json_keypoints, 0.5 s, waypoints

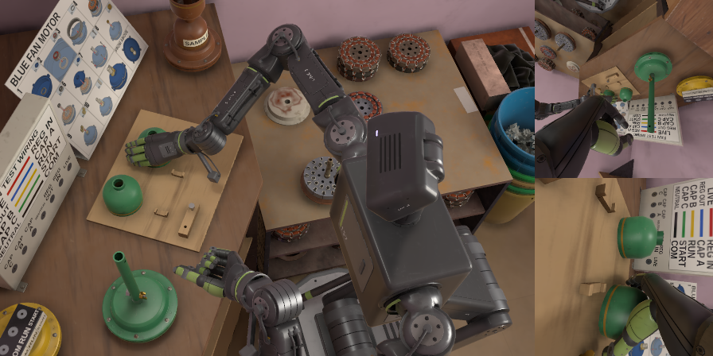R 458 -482 31, 18 -69 -70, 97 25 -1, 96, tips 15 -19 119, 21 113 120, 4 113 122, -12 114 118, -28 110 99. L 445 3 345, 85 -52 -5, 32 43 85, 3, tips 15 -34 124, 16 -60 126, 6 -44 74, -10 -40 66, -21 -39 60. Base. Camera 431 459 1433, -15 -48 -86, -97 25 3
{"right": {"points": [436.7, -399.1, 115.0, 401.6, -496.6, 31.2, 513.8, -467.1, 30.2], "thumb": [15.3, -19.2, 119.1], "index": [20.8, 112.9, 120.1], "middle": [3.9, 113.4, 121.5], "ring": [-12.4, 114.2, 117.6], "little": [-28.0, 109.6, 98.7]}, "left": {"points": [342.9, 65.6, 351.8, 448.5, 7.6, 355.1, 441.3, -2.2, 335.8], "thumb": [15.1, -33.8, 124.2], "index": [15.7, -59.7, 125.6], "middle": [6.1, -43.6, 74.3], "ring": [-9.7, -39.7, 65.6], "little": [-21.3, -38.7, 59.8]}, "base": [0.0, 0.0, 0.000]}

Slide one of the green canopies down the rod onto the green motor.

{"right": {"points": [436.9, -398.9, 114.4, 404.1, -496.0, 30.5, 512.5, -467.2, 29.6], "thumb": [15.3, -16.3, 121.4], "index": [20.8, 95.3, 125.9], "middle": [3.9, 92.6, 125.3], "ring": [-12.4, 97.0, 121.8], "little": [-27.6, 94.4, 107.9]}, "left": {"points": [343.1, 65.7, 351.7, 448.7, 7.7, 355.1, 441.4, -2.2, 335.7], "thumb": [15.0, -33.9, 124.1], "index": [15.2, -59.9, 125.8], "middle": [5.8, -43.9, 74.0], "little": [-20.9, -38.8, 59.2]}}
